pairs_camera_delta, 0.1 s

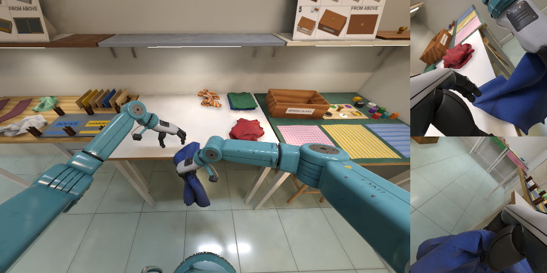R -74 182 591, 0 70 72, -100 -5 5, 0, tips -5 47 118, 19 35 119, 8 49 126. L -149 33 638, 1 69 72, -96 21 -18, 73, tips 15 -3 124, 21 -91 125, 4 -91 125. Base. Head -1 46. Camera 1339, 0 -70 -72

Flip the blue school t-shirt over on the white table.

R: position x=-1 y=+1 z=-1 rotation rx=+0.0 ry=-0.2 rz=-0.1 thumb thumb_x=+22 thumb_y=+21 thumb_z=-8 index index_x=-2 index_y=-8 index_z=-5 middle middle_x=-4 middle_y=-11 middle_z=-7 | L: position x=+26 y=+4 z=+4 rotation rx=+0.0 ry=+3.8 rz=+4.7 grip=+1 thumb thumb_x=+0 thumb_y=+0 thumb_z=+1 index index_x=+0 index_y=-1 index_z=+0 middle middle_x=+0 middle_y=+0 middle_z=+0 | base forward=+0 left=+0 turn_left=+0.0
